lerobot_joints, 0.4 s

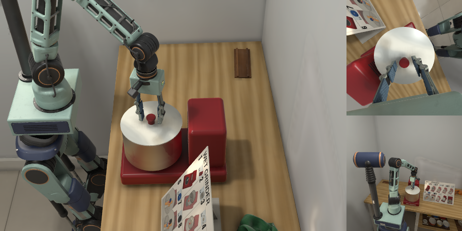R joints -19 8 -46 118 7 57 74, 380 -156 232, 0 0 -100, -96 26 0, 52. Torso joints 408. Base. Camera 476 -1382 1453, -1 71 -71, 100 -1 -3
{"j1.pos": -19.0, "j2.pos": 8.4, "j3.pos": -46.4, "j4.pos": 117.6, "j5.pos": 7.4, "j6.pos": 56.5, "j7.pos": 74.1, "grip.pos": 38, "t1.pos": 408.2, "forward.pos": 0.0, "left.pos": 0.0, "turn_left.pos": 0.0}

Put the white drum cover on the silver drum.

{"j1.pos": -20.2, "j2.pos": 4.8, "j3.pos": -46.5, "j4.pos": 113.7, "j5.pos": 4.0, "j6.pos": 62.8, "j7.pos": 77.4, "grip.pos": 38, "t1.pos": 408.2, "forward.pos": 0.0, "left.pos": 0.1, "turn_left.pos": 0.0}
